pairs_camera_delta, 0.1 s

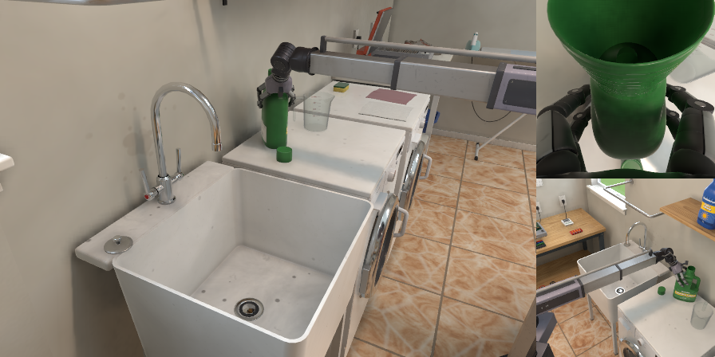R 25 -292 1445, -11 36 92, 99 -8 15, 90, tips 18 -54 147, 18 52 146, -18 54 147, -18 -54 147. Camera 1462, 1 -88 -48

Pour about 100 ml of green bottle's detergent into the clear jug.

position x=+0 y=+0 z=+0 grip=-7 thumb thumb_x=+0 thumb_y=+3 thumb_z=+0 index index_x=+0 index_y=-5 index_z=+1 middle middle_x=+0 middle_y=-4 middle_z=+0 ring ring_x=+0 ring_y=+4 ring_z=+0
